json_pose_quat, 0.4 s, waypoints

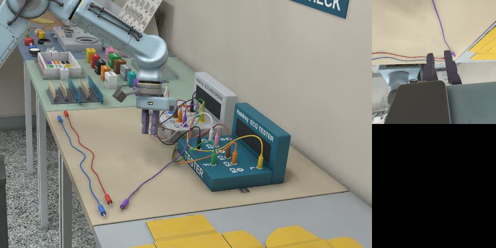R -28 -505 114, -29 9 -95, -81 -55 19, 19. Base. Camera -1291 -114 659, 87 -34 -37, -34 -94 8
{"arm": {"position": [-0.028, -0.505, 0.114], "rotation": [0.030, 0.867, -0.474, -0.151], "gripper": 0.019}, "base": [0.000, 0.000, 0.000]}

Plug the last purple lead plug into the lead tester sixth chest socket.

{"arm": {"position": [-0.122, -0.443, 0.083], "rotation": [-0.066, 0.877, -0.348, -0.323]}}
